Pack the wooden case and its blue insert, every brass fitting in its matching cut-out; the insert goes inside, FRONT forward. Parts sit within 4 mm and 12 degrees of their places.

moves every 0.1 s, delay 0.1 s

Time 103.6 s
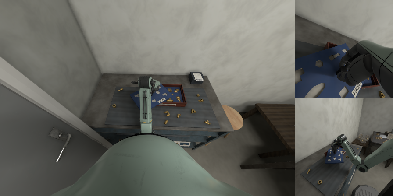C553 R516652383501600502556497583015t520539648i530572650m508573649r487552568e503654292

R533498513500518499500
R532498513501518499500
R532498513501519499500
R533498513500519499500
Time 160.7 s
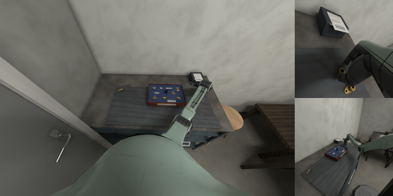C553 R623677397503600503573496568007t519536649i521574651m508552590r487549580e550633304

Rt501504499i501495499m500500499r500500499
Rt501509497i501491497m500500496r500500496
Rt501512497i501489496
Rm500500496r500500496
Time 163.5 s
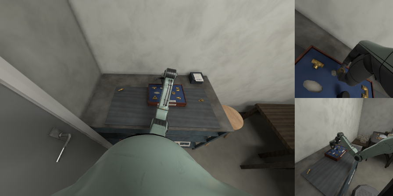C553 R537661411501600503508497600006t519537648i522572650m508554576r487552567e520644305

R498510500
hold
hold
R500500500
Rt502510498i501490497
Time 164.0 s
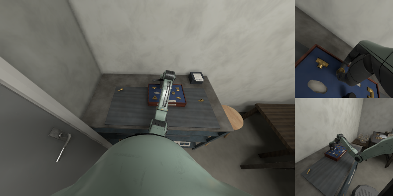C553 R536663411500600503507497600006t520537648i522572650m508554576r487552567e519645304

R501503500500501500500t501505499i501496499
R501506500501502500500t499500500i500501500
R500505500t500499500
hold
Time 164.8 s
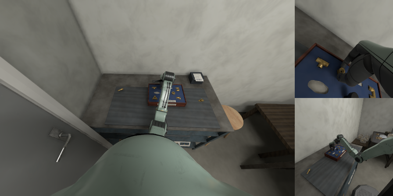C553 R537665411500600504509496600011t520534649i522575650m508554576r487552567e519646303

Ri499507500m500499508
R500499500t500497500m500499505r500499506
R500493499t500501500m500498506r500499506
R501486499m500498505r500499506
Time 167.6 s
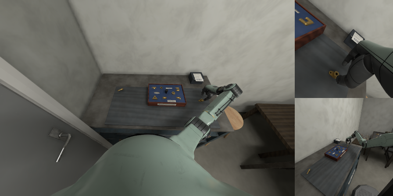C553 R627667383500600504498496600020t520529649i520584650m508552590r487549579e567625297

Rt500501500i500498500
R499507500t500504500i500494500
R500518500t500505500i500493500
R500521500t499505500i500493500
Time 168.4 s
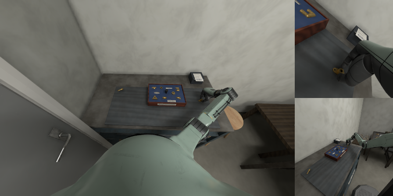C553 R626676383500600504498496600008t520536649i521572651m508552590r487549579e566626296

Rt500504499i500495498m500500499
Rt500508498i501491497m500500496r500500497
Rt501511497i502489497r500500496
Rm500500496
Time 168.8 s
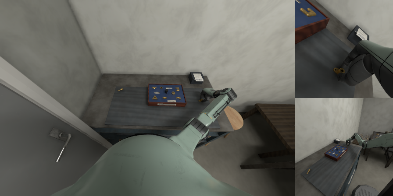C553 R626677383500600504498496600006t520536649i521571650m508553587r487549578e566626296

Rt501511497i502489496m500500496r500500497
Rm500500496r500500497
Rm500500496r500500497
R500499500m500500496r500501497
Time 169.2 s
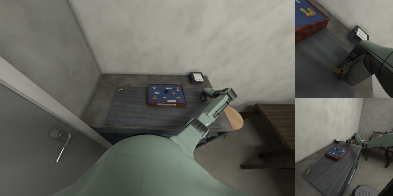C553 R626677383500600504498496600006t520537649i522570650m508553582r487549573e566627296

R500496500i501489497m500500496r500501497
R500491500
R499486500m500501497r500501497
R498478500
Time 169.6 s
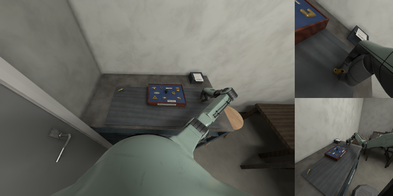C553 R626674383500600504498496600006t519537649i521570650m508553578r487550570e566626296

R496468501
R489460502r500501499
R479458503
R468464504
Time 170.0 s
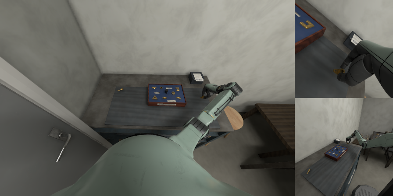C553 R623660383500600504498496600006t519537649i521570650m508554576r487551568e564627297

R459473505500501501500
R453484507500502501500
R449493507
R447498507499501501500
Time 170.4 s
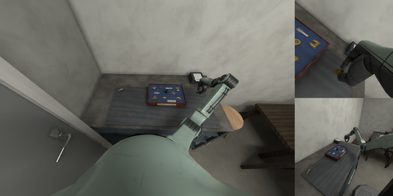C553 R604649386500600505500495600006t519537649i521570650m508554576r487551568e554634298

R448500507
R448501508500501500500
R448501508500502500500
R448500507
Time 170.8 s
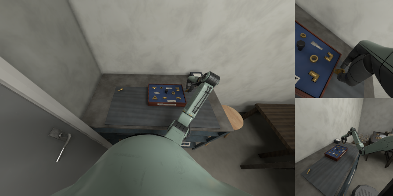C553 R581649389501600504502496600006t519537649i521570650m508554576r487551568e541642299

R449500507499501501500
R449500507499501501500
R449500507500501501500
R448501507500501500500
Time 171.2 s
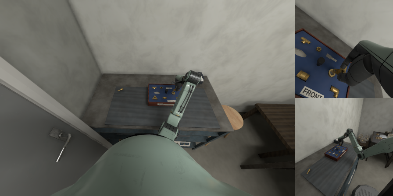C553 R558649392500600504505496600006t519537649i521570650m508554576r487551568e530646299

R449502507500502500500t503511498
R450505507
R451511507500501501500
R460519506
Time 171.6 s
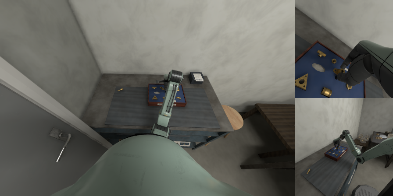C553 R533652395500600504507496600006t520537649i521570650m508554576r487551568e518650298

R473527504
R486526502t501510497i501490497
R495519500t501509497i501491497
R499510500t501508498i501492498
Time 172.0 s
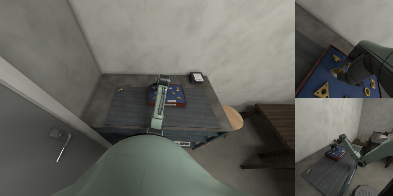C553 R525661396500600504507496600006t520537649i521570650m508554576r487551568e514653293

R500504500t501505499i501495499m500500501r500500501
Rm500500502r500499502
R500500499500501500500m500499503r500499503
Rm500499503
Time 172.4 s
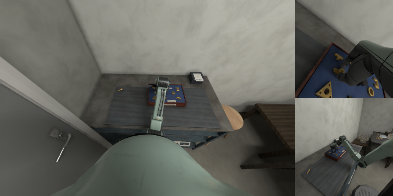C553 R525663396500600504508496600007t520536649i522571651m508554578r487551569e513653293

Rt501505499
R501502501500504500500t500502499i500498499m500501500
R501505501501510500500t500499500i500501500m500501498r500500499
R500505500501509500500
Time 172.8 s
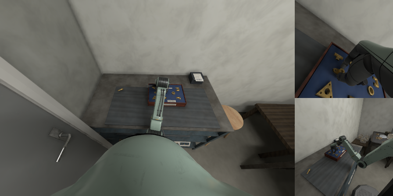C553 R525664396500600504513496599007t520536649i521571651m508553579r487550571e512654292

Ri500501500
Rt500499500i500501500
R500500500t500498500i499502500
Rt500495500i499506500m500499502r500500501
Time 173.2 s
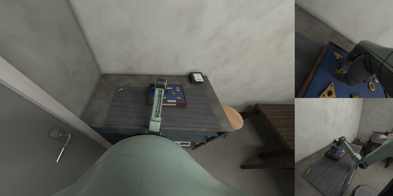C553 R525665396500600505519495598010t520534649i521573651m508554578r487550570e512654291

Rt500495500i499508500m500499506r500499505
Rt500497500m500501505r500499507
R500499500t500501500i500503500m499501505r500499506
R500494500i500500499m499501504r500499505
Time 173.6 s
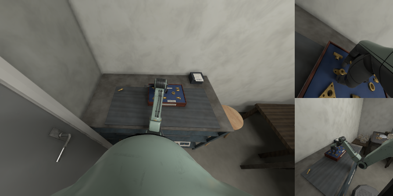C553 R525665396500600505519495598018t520530649i520580651m508554583r487549576e512654291

R500487500t500502500
R500479500m500500502
R500472500m500500502
R499474498499496500500
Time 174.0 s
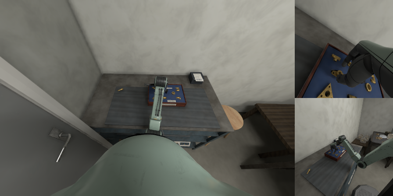C553 R525658396500600505519495598016t520532649i521580650m508554587r487548579e512652295

R499480496499490500500m500499502
R500489496499491500500
R500495498
R500499500500499500500m500500501
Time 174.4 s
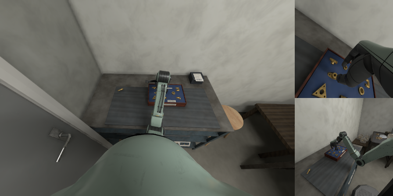C553 R525651395500600504508496600015t520532649i521580650m508553589r487548579e514650298

hold
hold
R500500500
Re501503504
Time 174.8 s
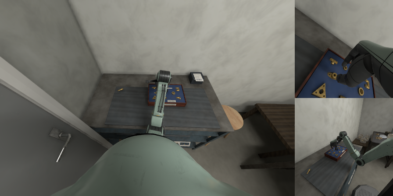C553 R525650395500600504508496600015t520532649i521580650m508553590r487548579e514650298

Re501506507
R500499500e502508509
Re502509510
R500499500e502510511
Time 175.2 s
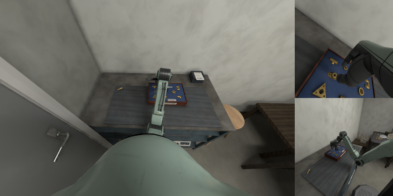C553 R525645395500600504508496600015t520532649i521580650m508553590r487548579e515648302

Re502510511
Re502509511
R500500500e502508509
Re501506507
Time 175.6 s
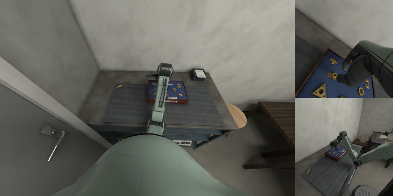C553 R525637395500600504508496600015t520532649i521580650m508553590r487548579e516645306

R500500500
hold
hold
hold
R498501500500499500500
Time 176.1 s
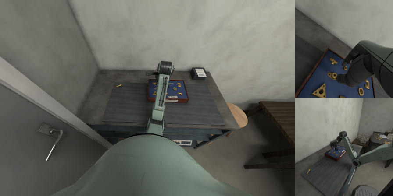C553 R525636395500600504508496600015t520532649i521580650m508553590r487548579e516644307

R489501502500493499500t500496500i499504500
R479500504499486499500t500493500i499507500
R474500506499482498500t500490500i499510500
R474500506500481498500t500489500i499511500
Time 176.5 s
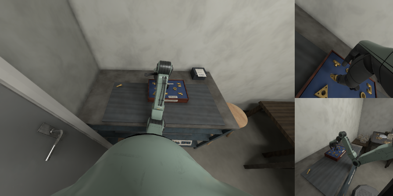C553 R519636396501600503493497600023t520527649i520585650m508553590r487548579e515643308

R474499505501482499500t500489500i500511500
R473499505501482499500t500489500i500511500
R473500505500481499500t500491500i500509500
R474500505500481499500
